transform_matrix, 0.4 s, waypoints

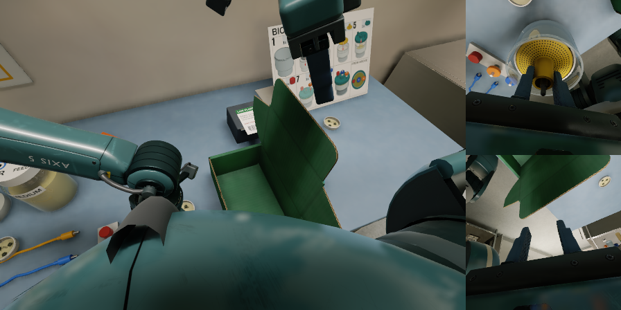R 297 -207 1246, -17 -40 -90, 92 -39 0, 44. L 247 69 971, -15 20 -97, -84 -55 1, 31. Base. Head -18 54. Camera 99 -23 1414, 56 -18 -80, -31 -95 0
right matrix: 0.350 0.921 -0.173 0.297 0.830 -0.391 -0.397 -0.207 -0.433 -0.004 -0.901 1.246; gripper: 0.044
left matrix: 0.530 -0.835 -0.146 0.247 -0.810 -0.550 0.204 0.069 -0.251 0.010 -0.968 0.971; gripper: 0.031
base: 0.000 0.000 0.000
head: -0.314 0.935

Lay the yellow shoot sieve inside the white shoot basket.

right matrix: 0.350 0.921 -0.173 0.297 0.830 -0.391 -0.397 -0.208 -0.433 -0.004 -0.901 1.246
left matrix: 0.530 -0.835 -0.144 0.246 -0.811 -0.550 0.202 0.070 -0.248 0.010 -0.969 0.940; gripper: 0.000
